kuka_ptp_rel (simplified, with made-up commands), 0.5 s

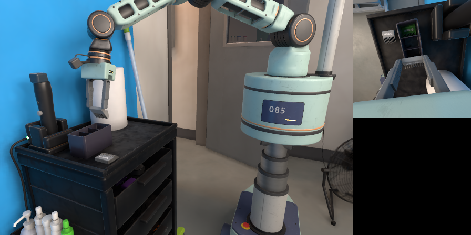R joints 51 65 15 55 -5 52 -46, 604 -504 966, 22 1 -98, 6 -100 0, 44. Torso joints 236. Camera 1072 -26 1118, -87 -41 -28, -42 91 0

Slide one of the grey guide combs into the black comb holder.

PTP_REL {A1 0.98, A2 0.18, A3 1.24, A4 0.78, A5 0.88, A6 -2.23, A7 -1.24}
GRIP(38.0)
